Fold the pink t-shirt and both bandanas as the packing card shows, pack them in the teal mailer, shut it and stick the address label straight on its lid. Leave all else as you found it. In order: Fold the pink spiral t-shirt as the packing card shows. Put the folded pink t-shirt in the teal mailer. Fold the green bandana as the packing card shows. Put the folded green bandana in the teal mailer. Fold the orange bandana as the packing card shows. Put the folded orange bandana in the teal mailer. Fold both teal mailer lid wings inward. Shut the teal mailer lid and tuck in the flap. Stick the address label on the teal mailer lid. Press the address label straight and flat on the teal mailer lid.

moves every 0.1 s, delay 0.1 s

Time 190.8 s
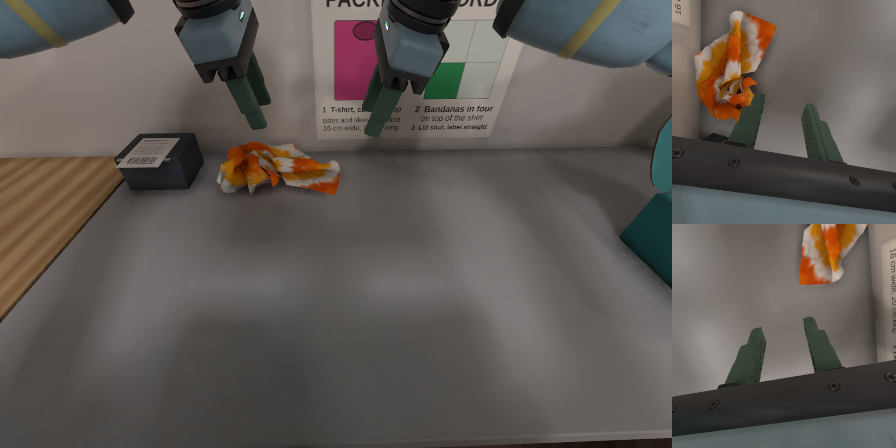C542 R513542350474593525499474597041e580519289 L475542349517595526501526403040e414518286 E500542

B524523500
B519518500
B513512500
B507506500
hold
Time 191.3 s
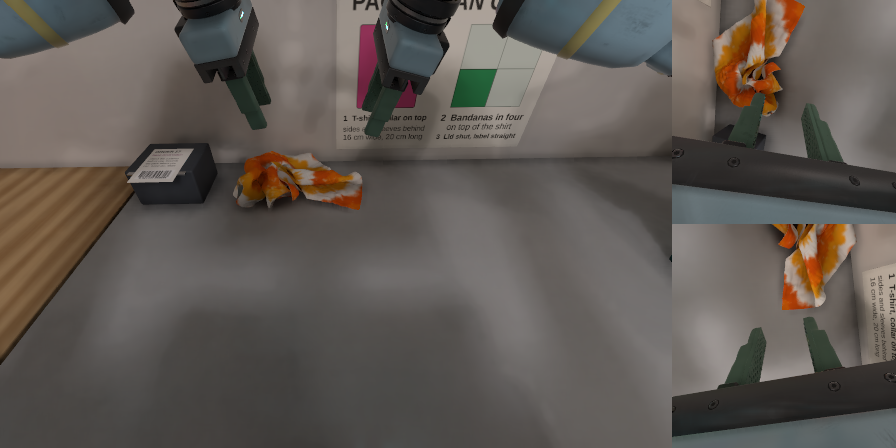C542 R513543350474593524499474597041e580519289 L475542349517595525501526403040e414518285 E500542

hold
hold
hold
hold
R501502500501498499500 L500503500500497499500
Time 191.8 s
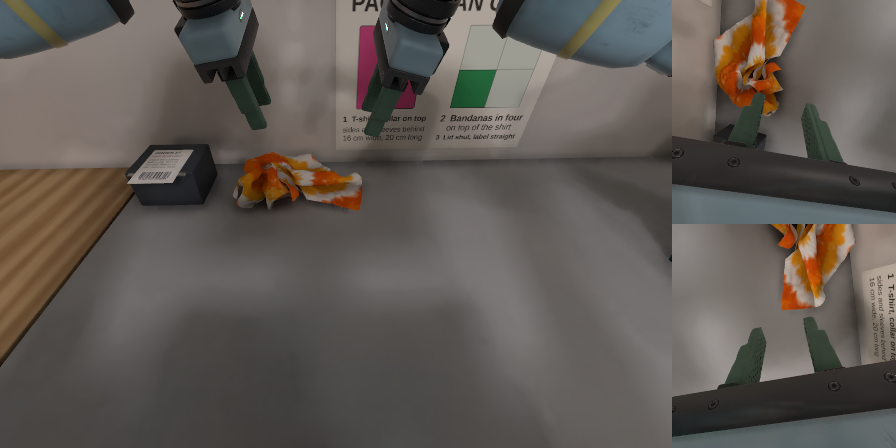C542 R513542350474593525499474597041e580519289 L475542349517595526501526403040e414518286 E500542

R503503500502496498500 L501505501501493498497
R505504501502494497500 L501508501502490498500
R505504501502493496500 L501509501502489498500
R506505501503492495500 L500510502501488497500
R506506501503491495500 L500510502502486497500
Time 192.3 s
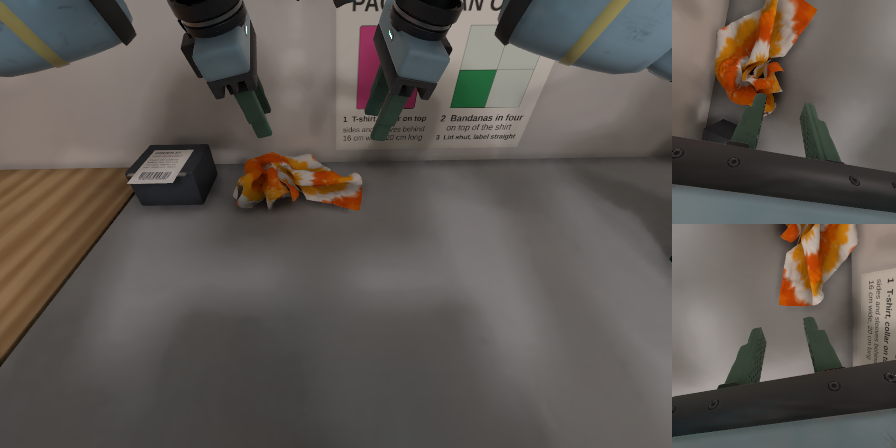C542 R515545351477594526487471595041e582520289 L475546350516594531519528406037e412521286 E500542

R507507502503490495500 L500512502502485497500
R507507502504490494500 L501513501502484496497
R507507502504490494500 L501513502502484496500
R507507502504489494500 L500513502503483496500e496501499
R507508502503489494500 L500513502503483496500e496502499
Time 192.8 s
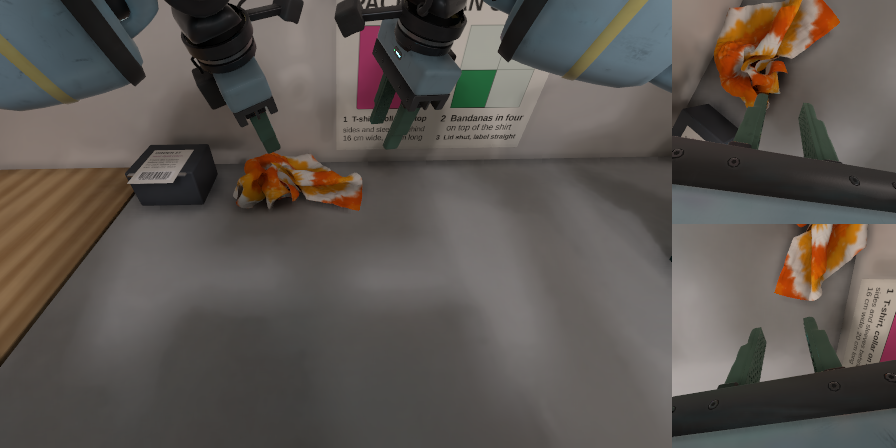C542 R519548352482594528465467588041e584521289 L476553351511591539548530418034e409523286 E500542

R507508502503489494500 L501513501502483495497
R506508502503489494500 L501514502502484495500
R505509502503489494500 L501514502502484496500
R505509502503489495500 L501513502502485496500
R504508502503489495500 L501513502502486495500
